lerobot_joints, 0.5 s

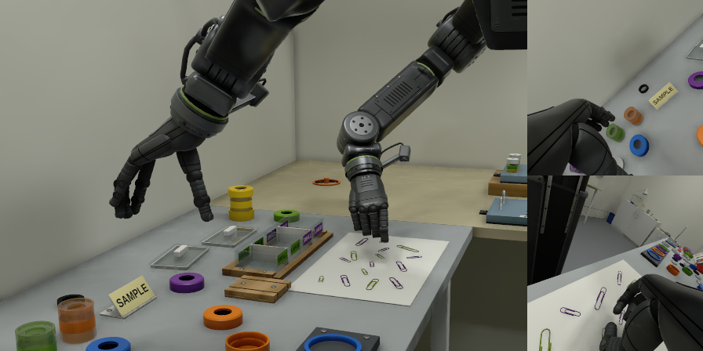R joints 42 52 -89 100 98 -49 -73, 290 -148 29, -18 -2 -98, -28 96 4, 5, tips 15 27 91, 15 52 92, 5 37 62, -8 34 55, -18 33 50. L joints 60 78 -90 125 31 -51 70, 440 300 183, 0 0 -100, -100 0 0, 81, tips 13 10 103, 18 -89 104, 3 -90 105, -11 -90 102, -24 -88 86. Torso joints 857. Camera 16 1004 385, 39 -90 -20, -92 -39 -3
{"right_j1.pos": 41.6, "right_j2.pos": 51.6, "right_j3.pos": -89.0, "right_j4.pos": 99.7, "right_j5.pos": 98.2, "right_j6.pos": -49.2, "right_j7.pos": -72.8, "right_grip.pos": 7, "right_thumb_x.pos": 14.8, "right_thumb_y.pos": 26.5, "right_thumb_z.pos": 90.7, "right_index_x.pos": 15.2, "right_index_y.pos": 52.3, "right_index_z.pos": 91.6, "right_middle_x.pos": 5.4, "right_middle_y.pos": 36.5, "right_middle_z.pos": 62.1, "right_ring_x.pos": -8.0, "right_ring_y.pos": 33.8, "right_ring_z.pos": 54.9, "right_little_x.pos": -18.2, "right_little_y.pos": 32.8, "right_little_z.pos": 49.5, "left_j1.pos": 60.2, "left_j2.pos": 78.2, "left_j3.pos": -90.0, "left_j4.pos": 125.0, "left_j5.pos": 30.6, "left_j6.pos": -51.0, "left_j7.pos": 69.6, "left_grip.pos": 100, "left_thumb_x.pos": 12.7, "left_thumb_y.pos": 10.4, "left_thumb_z.pos": 103.3, "left_index_x.pos": 17.7, "left_index_y.pos": -89.0, "left_index_z.pos": 104.2, "left_middle_x.pos": 3.4, "left_middle_y.pos": -89.5, "left_middle_z.pos": 105.2, "left_ring_x.pos": -10.5, "left_ring_y.pos": -90.1, "left_ring_z.pos": 102.1, "left_little_x.pos": -23.6, "left_little_y.pos": -87.9, "left_little_z.pos": 85.7, "t1.pos": 856.6}

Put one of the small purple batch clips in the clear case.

{"right_j1.pos": 39.3, "right_j2.pos": 49.5, "right_j3.pos": -92.5, "right_j4.pos": 97.9, "right_j5.pos": 95.1, "right_j6.pos": -55.9, "right_j7.pos": -86.1, "right_grip.pos": 7, "right_thumb_x.pos": 14.9, "right_thumb_y.pos": 26.2, "right_thumb_z.pos": 90.7, "right_index_x.pos": 15.2, "right_index_y.pos": 52.2, "right_index_z.pos": 91.6, "right_middle_x.pos": 5.4, "right_middle_y.pos": 36.6, "right_middle_z.pos": 62.3, "right_ring_x.pos": -8.1, "right_ring_y.pos": 33.8, "right_ring_z.pos": 54.8, "right_little_x.pos": -17.7, "right_little_y.pos": 33.1, "right_little_z.pos": 48.7, "left_j1.pos": 60.2, "left_j2.pos": 78.2, "left_j3.pos": -90.0, "left_j4.pos": 124.9, "left_j5.pos": 30.6, "left_j6.pos": -51.0, "left_j7.pos": 69.6, "left_grip.pos": 100, "left_thumb_x.pos": 12.7, "left_thumb_y.pos": 10.4, "left_thumb_z.pos": 103.3, "left_index_x.pos": 17.7, "left_index_y.pos": -89.1, "left_index_z.pos": 104.2, "left_middle_x.pos": 3.4, "left_middle_y.pos": -89.5, "left_middle_z.pos": 105.2, "left_ring_x.pos": -10.5, "left_ring_y.pos": -90.1, "left_ring_z.pos": 102.1, "left_little_x.pos": -23.6, "left_little_y.pos": -87.9, "left_little_z.pos": 85.7, "t1.pos": 856.6}
